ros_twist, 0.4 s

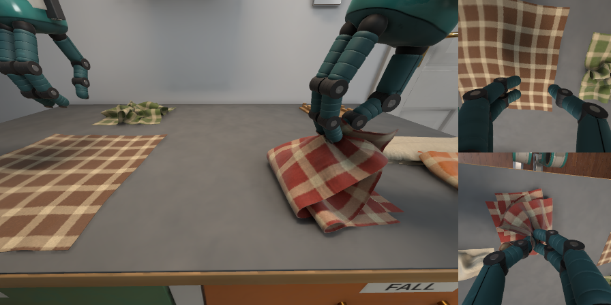R 372 -126 267, -1 23 -97, -9 97 23, 0, tips 0 -7 146, 12 6 147, -12 4 148. L 485 279 283, 1 1 -100, 100 1 1, 40, tips 0 29 145, 12 -28 147, -12 -28 147. Base. Head 0 30. Camera 189 0 336, 87 0 -50, 0 -100 0

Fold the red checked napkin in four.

right_twist: {linear: {x: 0.000, y: 0.007, z: 0.003}, angular: {x: 0.01, y: 0.00, z: 0.00}}
right_gripper: {position: 0.000}
right_thumb: {thumb_x: 0.000, thumb_y: 0.000, thumb_z: 0.000}
right_index: {index_x: 0.000, index_y: 0.000, index_z: 0.000}
right_middle: {middle_x: 0.000, middle_y: 0.000, middle_z: 0.000}
left_twist: {linear: {x: 0.000, y: 0.000, z: 0.000}, angular: {x: 0.00, y: 0.00, z: 0.00}}
left_gripper: {position: 0.040}
left_thumb: {thumb_x: 0.000, thumb_y: 0.000, thumb_z: 0.000}
left_index: {index_x: 0.000, index_y: 0.000, index_z: 0.000}
left_middle: {middle_x: 0.000, middle_y: 0.000, middle_z: 0.000}
cmd_vel: {linear: {x: 0.000, y: 0.000}, angular: {z: 0.000}}
head: {pan: 0.00, tilt: 0.00}
